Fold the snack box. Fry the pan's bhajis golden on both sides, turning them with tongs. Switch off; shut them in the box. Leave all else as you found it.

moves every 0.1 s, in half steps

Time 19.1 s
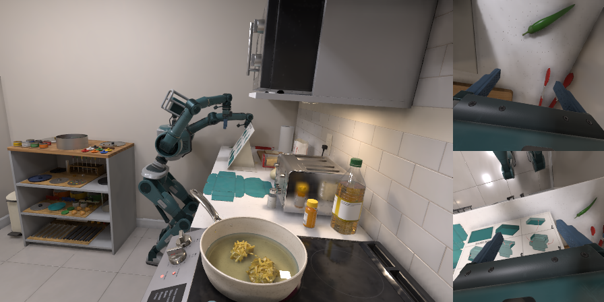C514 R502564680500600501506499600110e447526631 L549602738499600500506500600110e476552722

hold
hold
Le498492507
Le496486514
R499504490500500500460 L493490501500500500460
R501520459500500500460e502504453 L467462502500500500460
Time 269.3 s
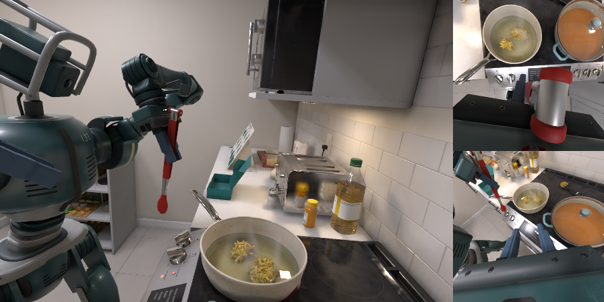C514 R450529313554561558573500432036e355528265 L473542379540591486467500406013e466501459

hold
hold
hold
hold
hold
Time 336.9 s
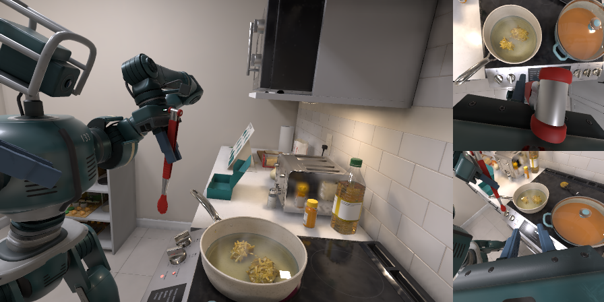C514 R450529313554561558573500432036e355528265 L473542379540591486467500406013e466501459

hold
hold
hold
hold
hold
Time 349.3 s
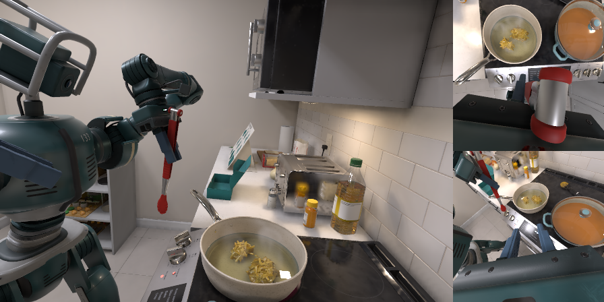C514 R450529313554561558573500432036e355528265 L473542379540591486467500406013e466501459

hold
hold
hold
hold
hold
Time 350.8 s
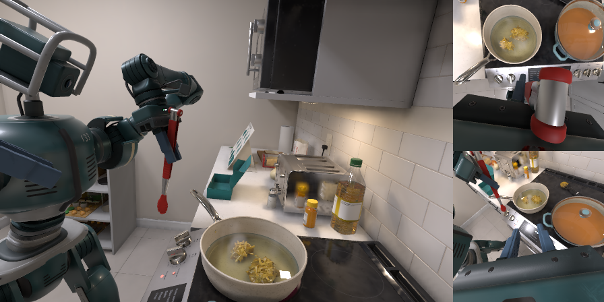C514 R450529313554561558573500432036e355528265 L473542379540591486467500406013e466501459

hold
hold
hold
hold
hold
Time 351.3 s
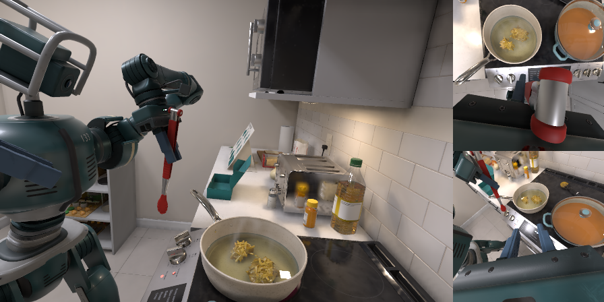C514 R450529313554561558573500432036e355528265 L473542379540591486467500406013e466501459

hold
hold
hold
hold
hold
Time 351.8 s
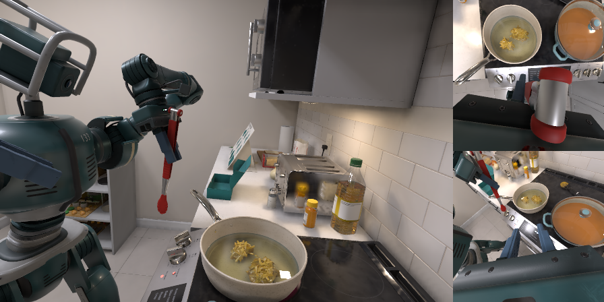C514 R450529313554561558573500432036e355528265 L473542379540591486467500406013e466501459

hold
hold
hold
hold
hold
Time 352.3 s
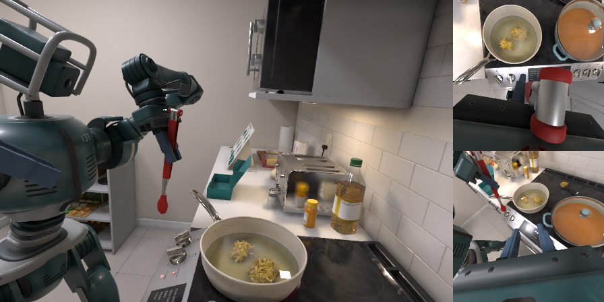C514 R450529313554561558573500432036e355528265 L473542379540591486467500406013e466501459

hold
hold
hold
hold
hold
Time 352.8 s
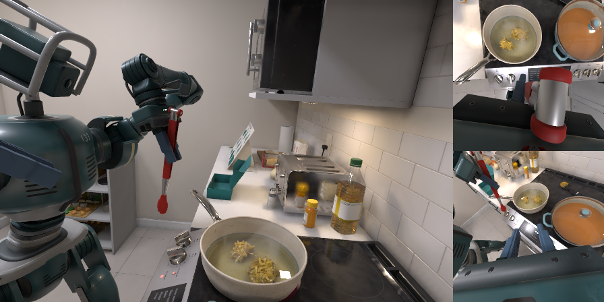C514 R450529313554561558573500432036e355528265 L473542379540591486467500406013e466501459

hold
hold
hold
hold
hold
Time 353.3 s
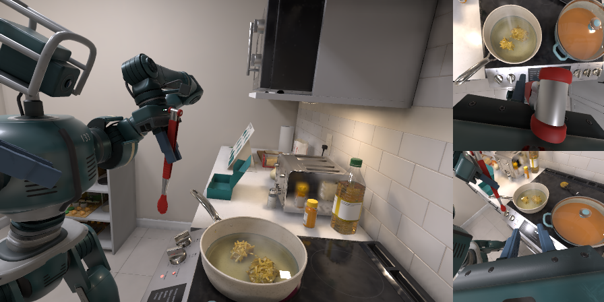C514 R450529313554561558573500432036e355528265 L473542379540591486467500406013e466501459

hold
hold
hold
hold
hold
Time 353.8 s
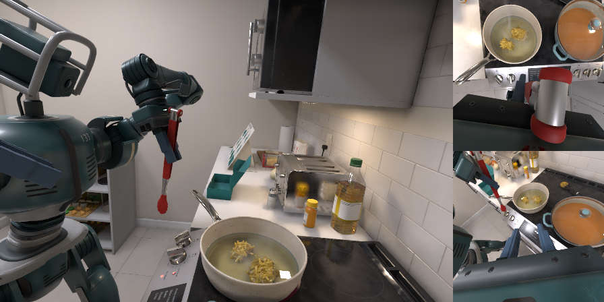C514 R450529313554561558573500432036e355528265 L473542379540591486467500406013e466501459

hold
hold
hold
hold
hold
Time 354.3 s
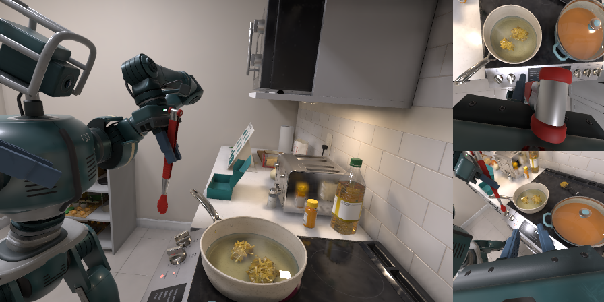C514 R450529313554561558573500432036e355528265 L473542379540591486467500406013e466501459

hold
hold
hold
hold
hold
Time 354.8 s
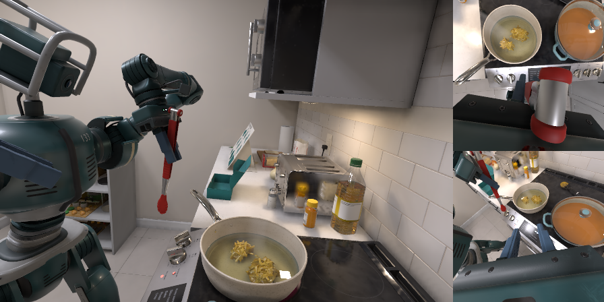C514 R450529313554561558573500432036e355528265 L473542379540591486467500406013e466501459

hold
hold
hold
hold
hold
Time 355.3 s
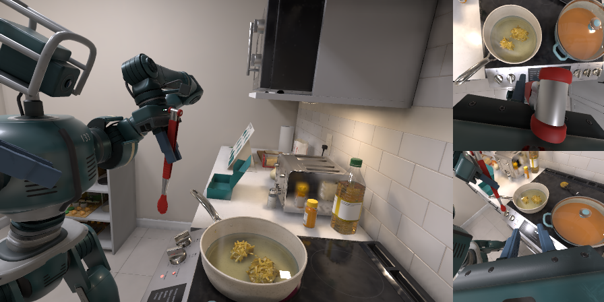C514 R450529313554561558573500432036e355528265 L473542379540591486467500406013e466501459

hold
hold
hold
hold
hold
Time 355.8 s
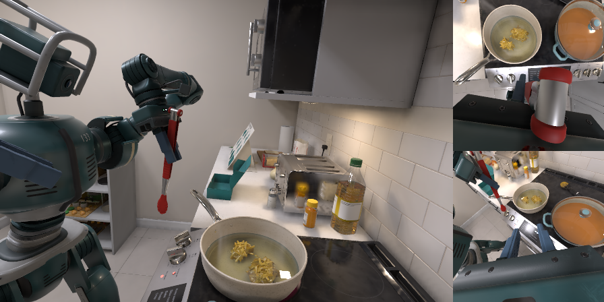C514 R450529313554561558573500432036e355528265 L473542379540591486467500406013e466501459

hold
hold
hold
hold
hold
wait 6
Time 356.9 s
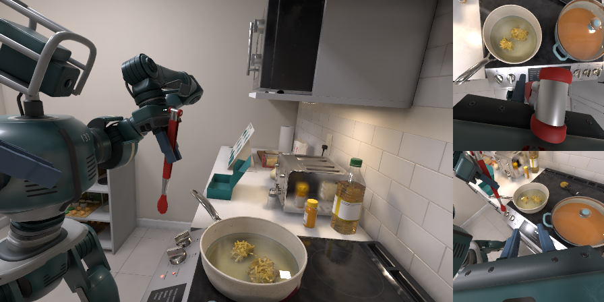C514 R450529313554561558573500432036e355528265 L473542379540591486467500406013e466501459

hold
hold
hold
hold
hold
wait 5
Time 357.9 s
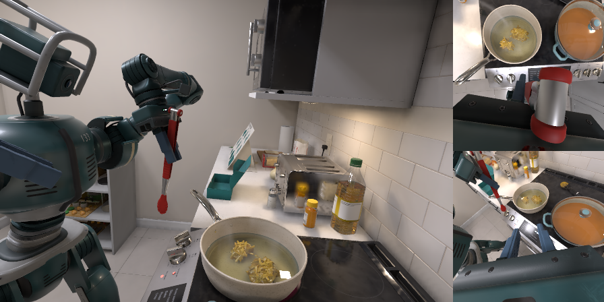C514 R450529313554561558573500432036e355528265 L473542379540591486467500406013e466501459

hold
hold
hold
hold
hold
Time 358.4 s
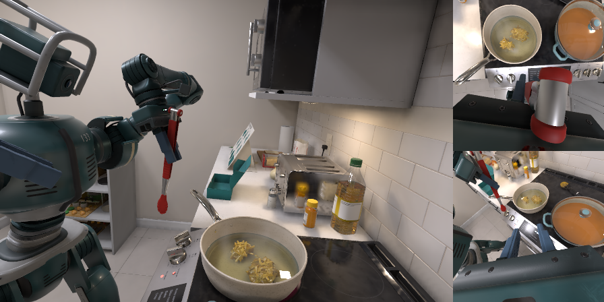C514 R450529313554561558573500432036e355528265 L473542379540591486467500406013e466501459

hold
hold
hold
hold
hold
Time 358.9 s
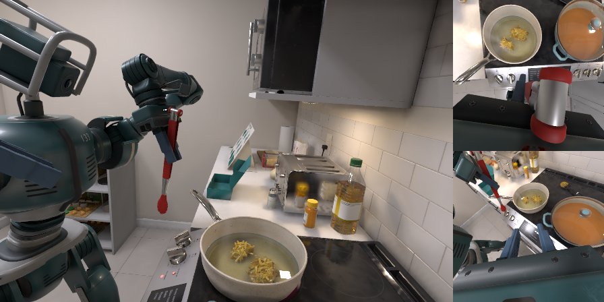C514 R450529313554561558573500432036e355528265 L473542379540591486467500406013e466501459

hold
hold
hold
hold
hold
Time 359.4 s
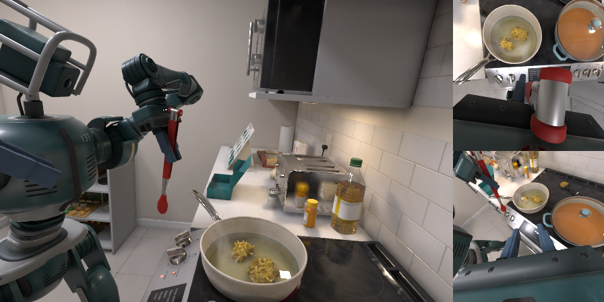C514 R450529313554561558573500432036e355528265 L473542379540591486467500406013e466501459

hold
hold
hold
hold
hold
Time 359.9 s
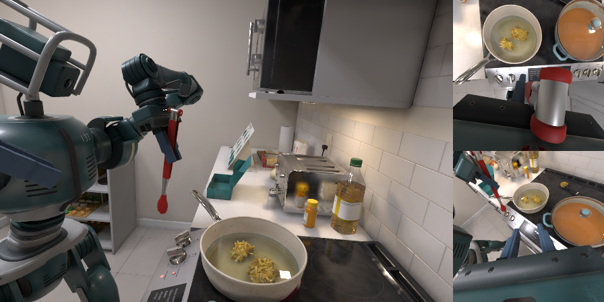C514 R450529313554561558573500432036e355528265 L473542379540591486467500406013e466501459

hold
hold
hold
hold
hold
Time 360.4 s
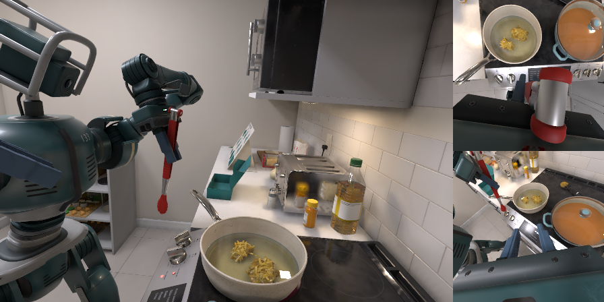C514 R450529313554561558573500432036e355528265 L473542379540591486467500406013e466501459

hold
hold
hold
hold
hold
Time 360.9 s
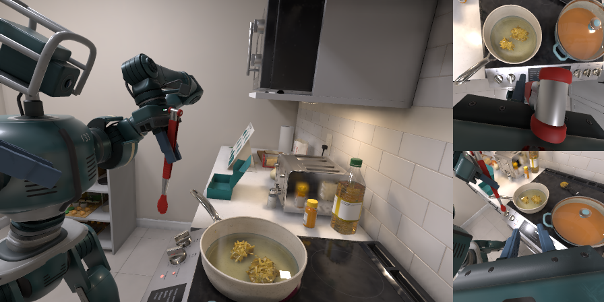C514 R450529313554561558573500432036e355528265 L473542379540591486467500406013e466501459

hold
hold
hold
hold
hold
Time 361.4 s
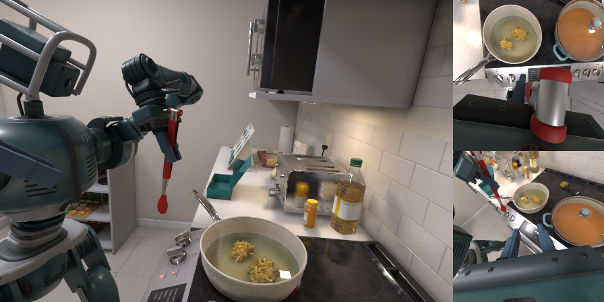C514 R450529313554561558573500432036e355528265 L473542379540591486467500406013e466501459

hold
hold
hold
hold
hold
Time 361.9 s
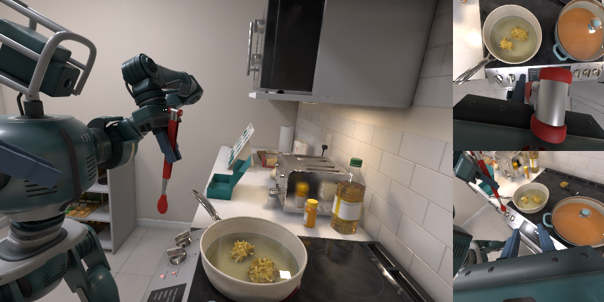C514 R450529313554561558573500432036e355528265 L473542379540591486467500406013e466501459

hold
hold
hold
hold
hold
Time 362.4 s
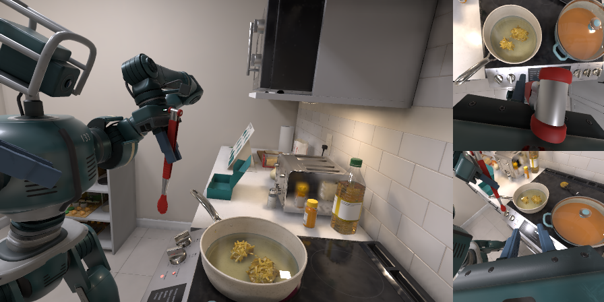C514 R450529313554561558573500432036e355528265 L473542379540591486467500406013e466501459

hold
hold
hold
hold
hold
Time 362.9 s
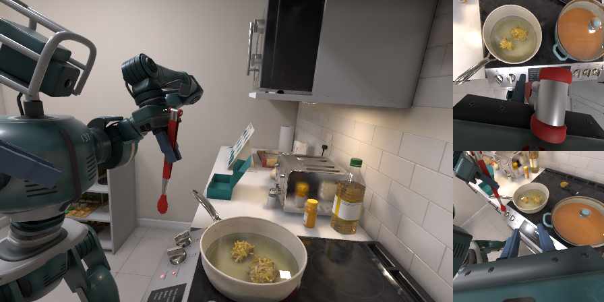C514 R450529313554561558573500432036e355528265 L473542379540591486467500406013e466501459

hold
hold
hold
hold
hold
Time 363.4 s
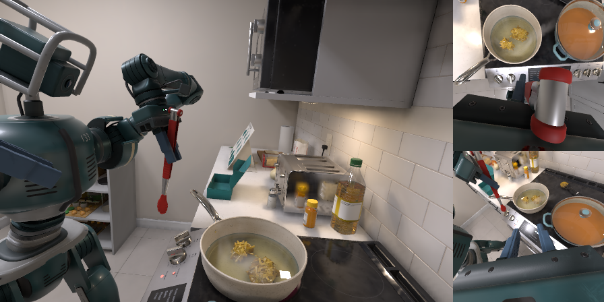C514 R450529313554561558573500432036e355528265 L473542379540591486467500406013e466501459

hold
hold
hold
hold
hold
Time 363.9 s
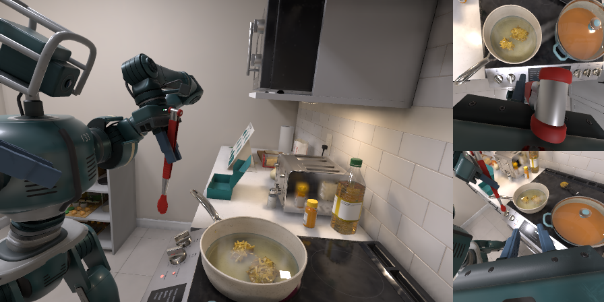C514 R450529313554561558573500432036e355528265 L473542379540591486467500406013e466501459

hold
hold
hold
hold
hold
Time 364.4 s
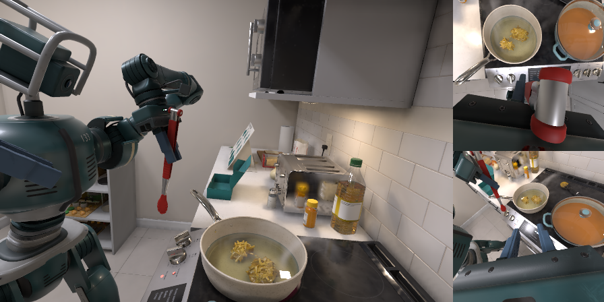C514 R450529313554561558573500432036e355528265 L473542379540591486467500406013e466501459

hold
hold
hold
hold
hold
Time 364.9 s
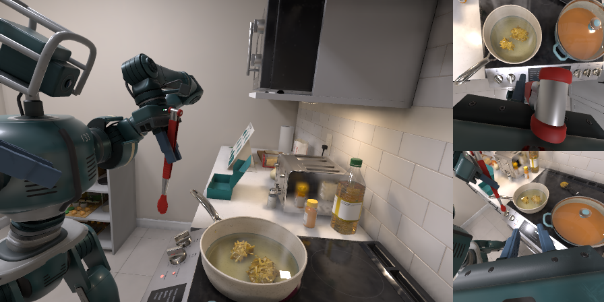C514 R450529313554561558573500432036e355528265 L473542379540591486467500406013e466501459

hold
hold
hold
hold
hold
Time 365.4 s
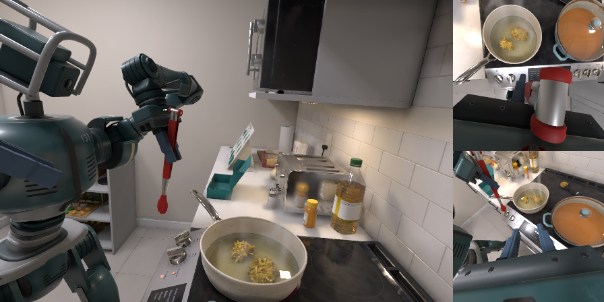C514 R450529313554561558573500432036e355528265 L473542379540591486467500406013e466501459

hold
hold
hold
hold
hold
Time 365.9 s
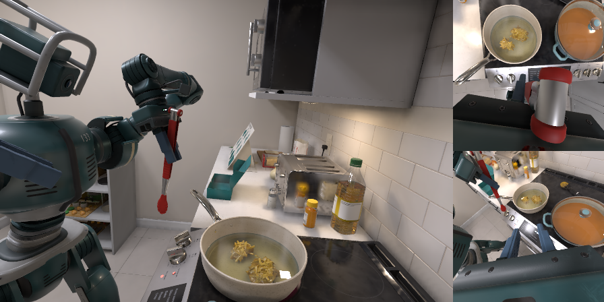C514 R450529313554561558573500432036e355528265 L473542379540591486467500406013e466501459

hold
hold
hold
hold
hold
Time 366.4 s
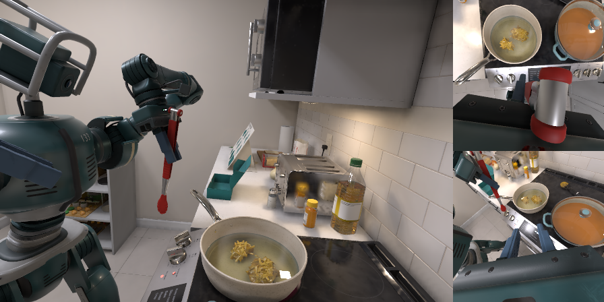C514 R450529313554561558573500432036e355528265 L473542379540591486467500406013e466501459

hold
hold
hold
hold
hold
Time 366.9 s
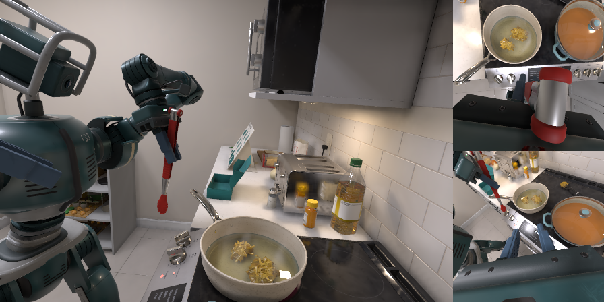C514 R450529313554561558573500432036e355528265 L473542379540591486467500406013e466501459

hold
hold
hold
hold
hold
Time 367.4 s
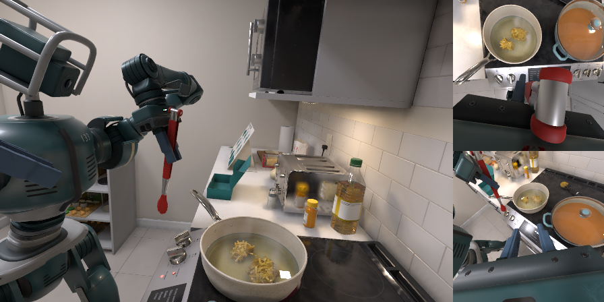C514 R450529313554561558573500432036e355528265 L473542379540591486467500406013e466501459

hold
hold
hold
hold
hold
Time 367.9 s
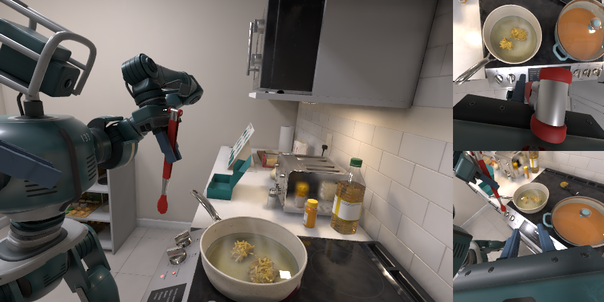C514 R450529313554561558573500432036e355528265 L473542379540591486467500406013e466501459

hold
hold
hold
hold
hold
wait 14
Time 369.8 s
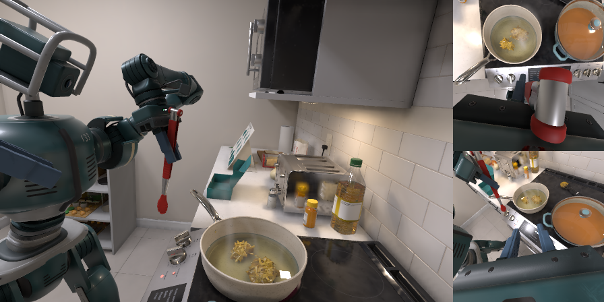C514 R450529313554561558573500432036e355528265 L473542379540591486467500406013e466501459

hold
hold
hold
hold
hold
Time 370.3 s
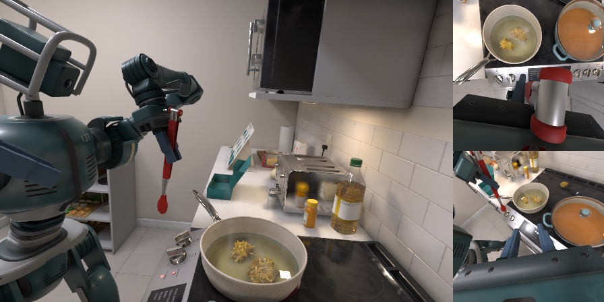C514 R450529313554561558573500432036e355528265 L473542379540591486467500406013e466501459

hold
hold
hold
hold
hold
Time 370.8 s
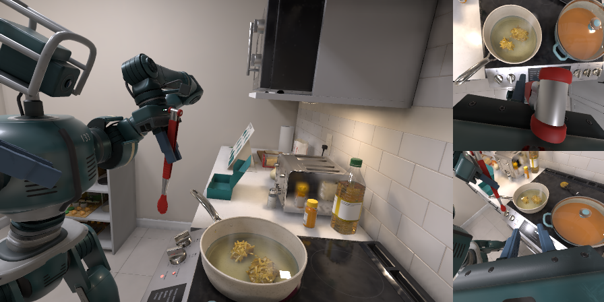C514 R450529313554561558573500432036e355528265 L473542379540591486467500406013e466501459

hold
hold
hold
hold
hold
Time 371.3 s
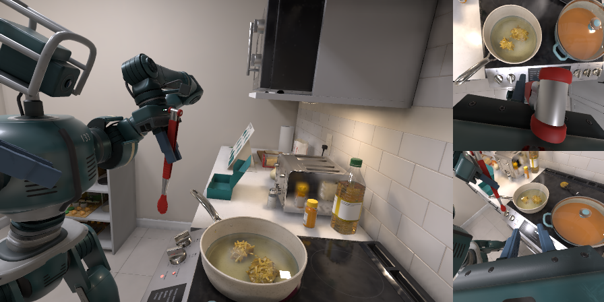C514 R450529313554561558573500432036e355528265 L473542379540591486467500406013e466501459

hold
hold
hold
hold
hold
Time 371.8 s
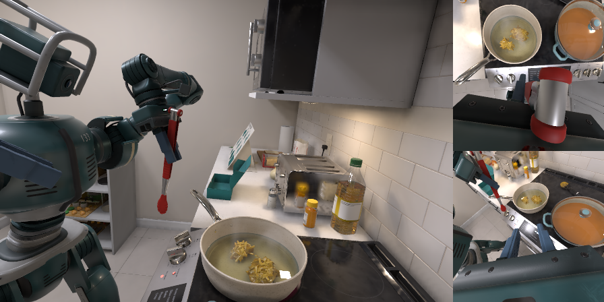C514 R450529313554561558573500432036e355528265 L473542379540591486467500406013e466501459

hold
hold
hold
hold
hold
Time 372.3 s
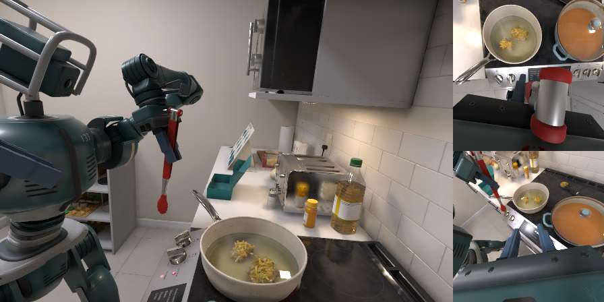C514 R450529313554561558573500432036e355528265 L473542379540591486467500406013e466501459

hold
hold
hold
hold
hold
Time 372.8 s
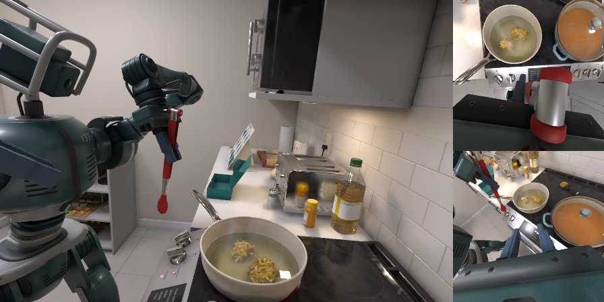C514 R450529313554561558573500432036e355528265 L473542379540591486467500406013e466501459

hold
hold
hold
hold
hold
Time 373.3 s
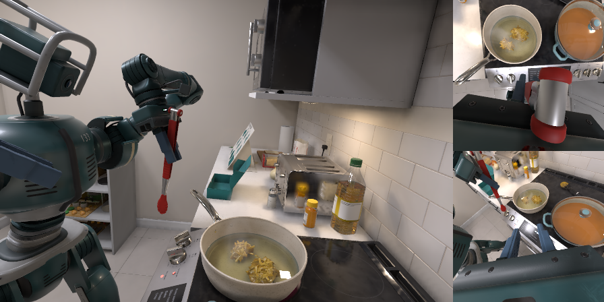C514 R450529313554561558573500432036e355528265 L473542379540591486467500406013e466501459

hold
hold
hold
hold
hold
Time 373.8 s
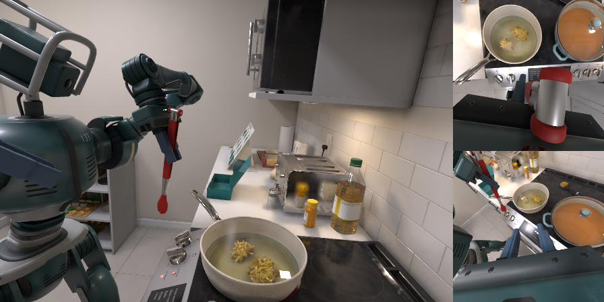C514 R450529313554561558573500432036e355528265 L473542379540591486467500406013e466501459

hold
hold
hold
hold
hold
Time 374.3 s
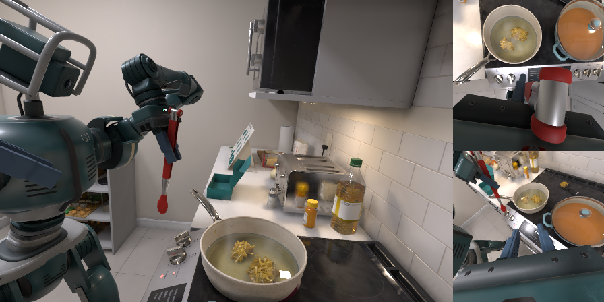C514 R450529313554561558573500432036e355528265 L473542379540591486467500406013e466501459

hold
hold
hold
hold
hold
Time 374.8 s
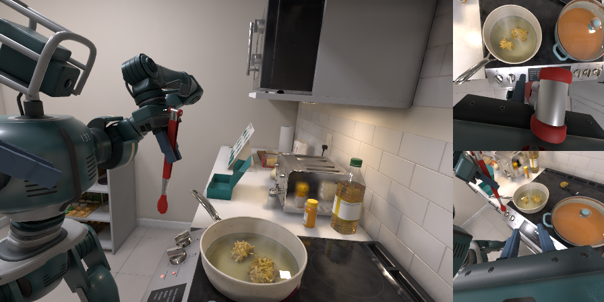C514 R450529313554561558573500432036e355528265 L473542379540591486467500406013e466501459

hold
hold
hold
hold
hold
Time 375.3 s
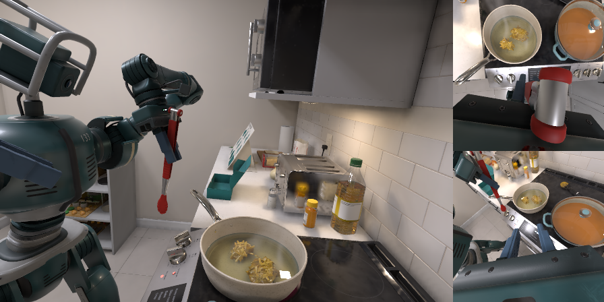C514 R450529313554561558573500432036e355528265 L473542379540591486467500406013e466501459

hold
hold
hold
hold
hold
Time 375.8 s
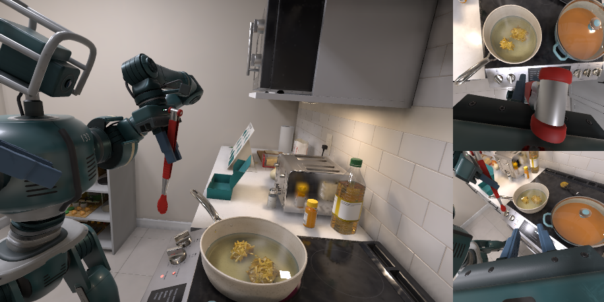C514 R450529313554561558573500432036e355528265 L473542379540591486467500406013e466501459

hold
hold
hold
hold
hold
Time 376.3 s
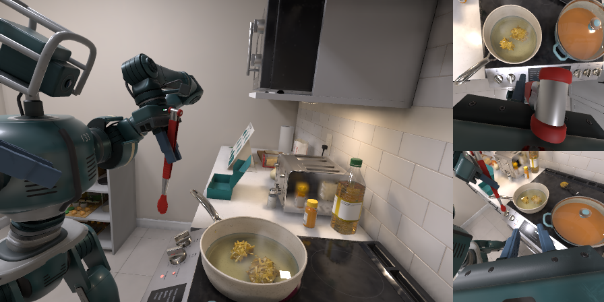C514 R450529313554561558573500432036e355528265 L473542379540591486467500406013e466501459

hold
hold
hold
hold
hold
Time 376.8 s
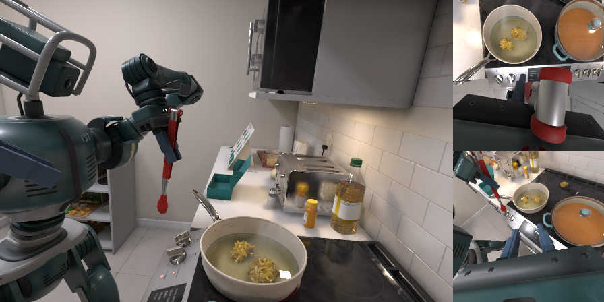C514 R450529313554561558573500432036e355528265 L473542379540591486467500406013e466501459

hold
hold
hold
hold
hold
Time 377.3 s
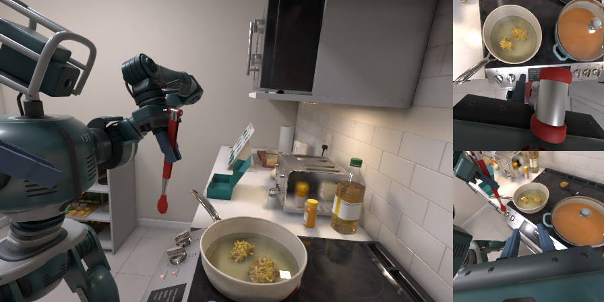C514 R450529313554561558573500432036e355528265 L473542379540591486467500406013e466501459

hold
hold
hold
hold
hold
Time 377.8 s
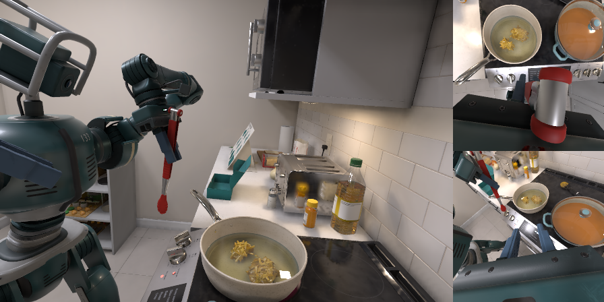C514 R450529313554561558573500432036e355528265 L473542379540591486467500406013e466501459

hold
hold
hold
hold
hold
